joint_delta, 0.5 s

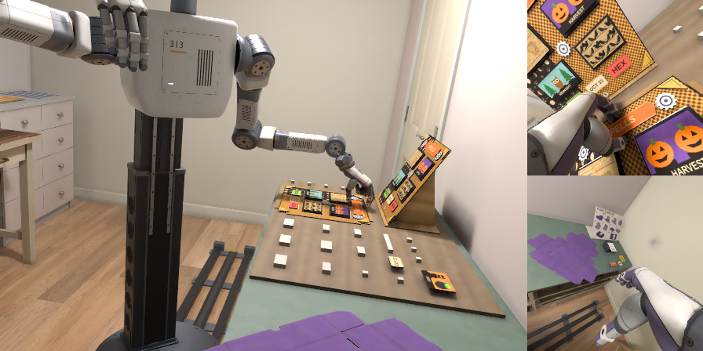R joints 108 66 -76 122 -99 91 -125, 478 -261 478, 0 0 -100, 100 0 0, 96, tips 15 -12 123, 21 106 124, 4 106 125, -13 107 122, -28 104 102. L joints -36 15 57 102 35 -55 5, 175 644 28, 0 0 -100, -63 -78 0, 36, tips 15 -22 125, 24 -72 125, 6 -73 125, -10 -41 65, -21 -39 59. Torso joints 800. Base. Camera 1285 -484 517, -81 52 -26, 52 85 10

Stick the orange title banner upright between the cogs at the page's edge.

Rt500500500 L509503506492498542487499t500500500i500500500m500500500r500501501l500500500 B500500500
